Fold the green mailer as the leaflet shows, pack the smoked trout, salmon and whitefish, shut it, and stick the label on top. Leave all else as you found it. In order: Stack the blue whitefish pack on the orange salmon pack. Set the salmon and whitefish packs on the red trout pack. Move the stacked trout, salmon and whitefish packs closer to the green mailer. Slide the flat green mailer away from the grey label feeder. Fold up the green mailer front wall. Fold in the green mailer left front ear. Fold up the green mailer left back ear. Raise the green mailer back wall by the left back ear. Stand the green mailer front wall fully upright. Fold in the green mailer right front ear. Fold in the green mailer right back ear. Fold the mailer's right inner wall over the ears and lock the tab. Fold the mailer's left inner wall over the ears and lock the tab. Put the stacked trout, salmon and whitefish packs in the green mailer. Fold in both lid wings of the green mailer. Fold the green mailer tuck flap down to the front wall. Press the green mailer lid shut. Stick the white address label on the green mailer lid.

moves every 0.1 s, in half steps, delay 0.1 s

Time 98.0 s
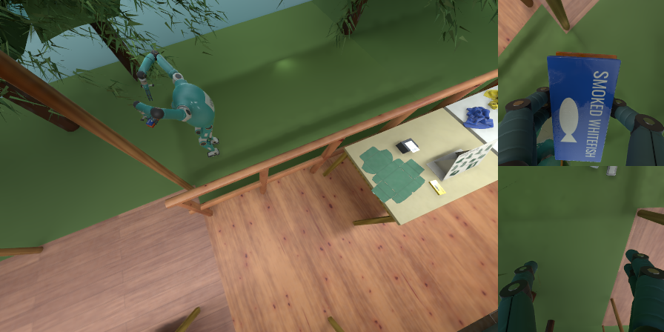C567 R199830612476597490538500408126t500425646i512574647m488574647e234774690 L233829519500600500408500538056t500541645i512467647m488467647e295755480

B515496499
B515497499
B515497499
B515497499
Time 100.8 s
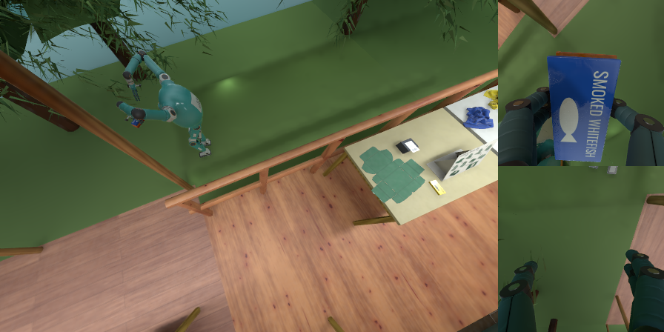C567 R163830615476597490537500407126t500425646i512574647m488574647e199774693 L196829521500600500408500540056t500541645i512467647m488467647e257755481

B507499499
B507499500
B506498500
B505498499
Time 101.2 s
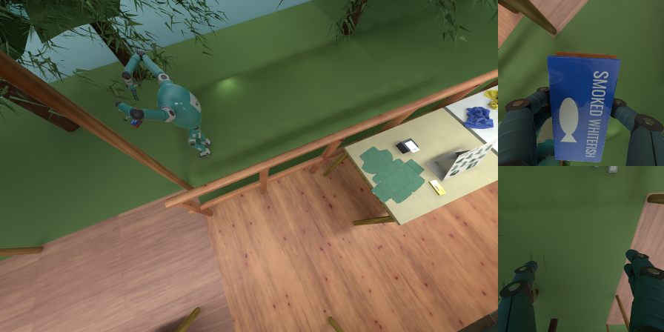C567 R160830615476597491536500407126t500425646i512574647m488574647e196774693 L192829521500600500408500540056t500541645i512467647m488467647e254755481

B505499499
B505499500
B504499500
B504499500
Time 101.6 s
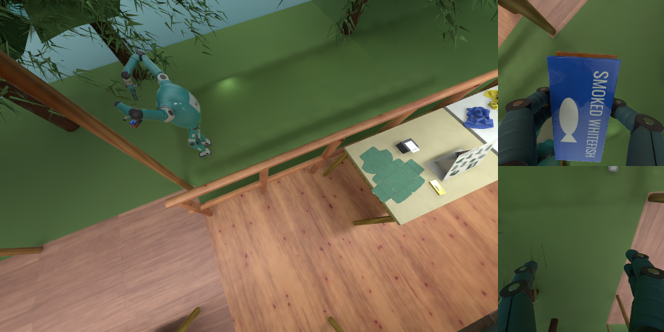C567 R158830615476597491536500407126t500425646i512574647m488574647e195774693 L190829521500600500408500540056t500541645i512467647m488467647e252755481

B503499500
B503499500
B502500499
B502500499
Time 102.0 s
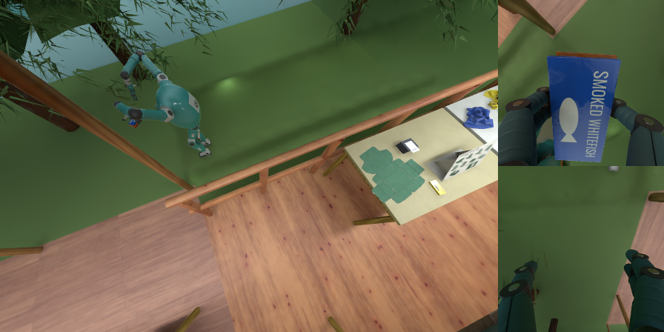C567 R157830616476597491536500407126t500425646i512574647m488574647e193774693 L189829521500600500408500540056t500541645i512467647m488467647e250755481

B502500500
hold
hold
hold
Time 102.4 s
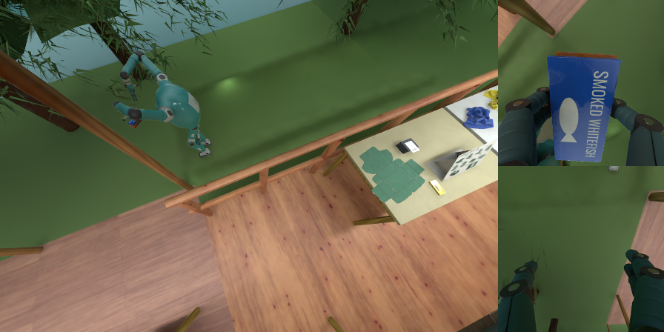C567 R156830615476597491536500407126t500425646i512574647m488574647e193774693 L188829521500600500408500540056t500541645i512467647m488467647e250755481

B501500500
B502500500
B503499501
B504499501
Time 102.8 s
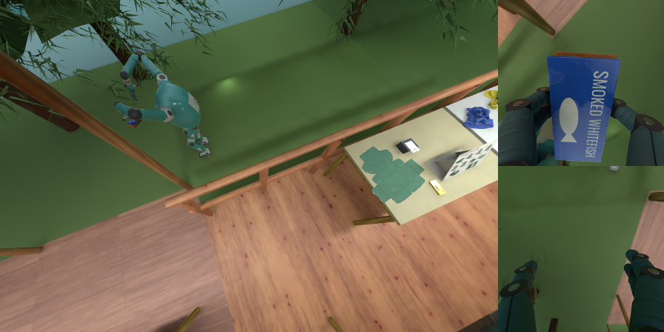C567 R156830615476597491536500407126t500425646i512574647m488574647e192774693 L188829521500600500408500540056t500541645i512467647m488467647e249755481

B506500502
B507500502
B508500503
B508500503
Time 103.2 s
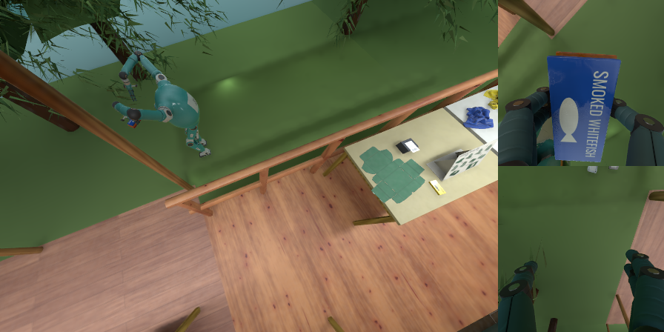C567 R153830614476597490537500407126t500425646i512574647m488574647e189774692 L186829520500600500408500540056t500541645i512467647m488467647e247755480

B509500503
B510500503
B511500503
B511500503
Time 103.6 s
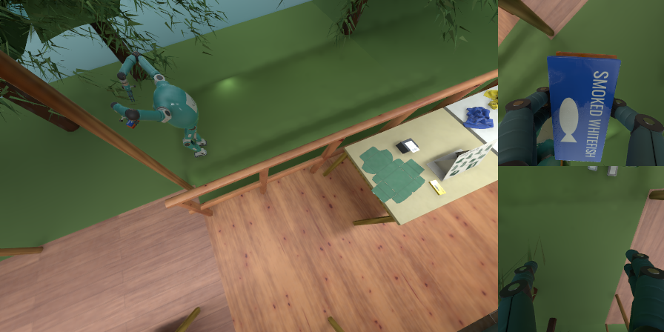C567 R149829612476597490538500407126t500425646i512574647m488574647e184774690 L182829518500600500408500539056t500541645i512467647m488467647e244755479

B510500503
B510499503
B510499503
B509500503
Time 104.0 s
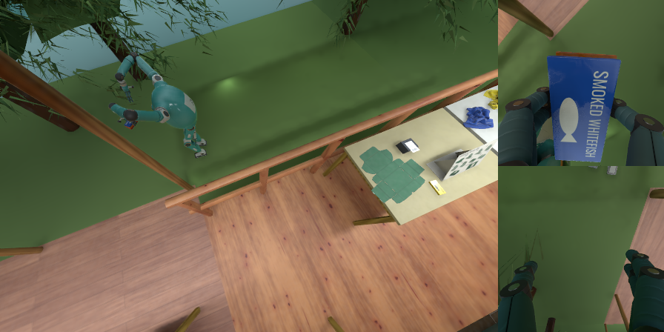C567 R144829611476597490539500408126t500425646i512574647m488574647e178774689 L178829517500600500407500538056t500541645i512467647m488467647e241755478

B508500503
B507500502
B506500502
B505500502
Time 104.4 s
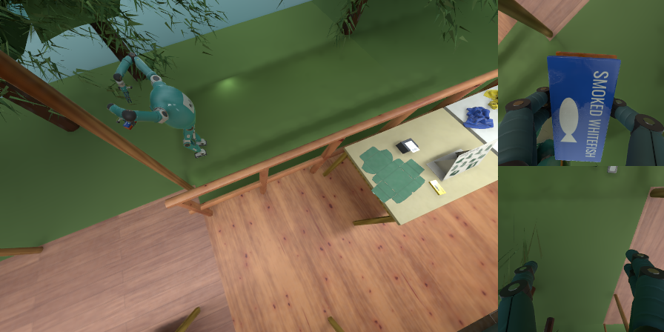C567 R141830609477597490539500408126t500425646i512574647m488574647e174774688 L176829516500600500407500537056t500541645i512467647m488467647e238755477

Li500510498m500512497 B504500501
hold
hold
B501500501
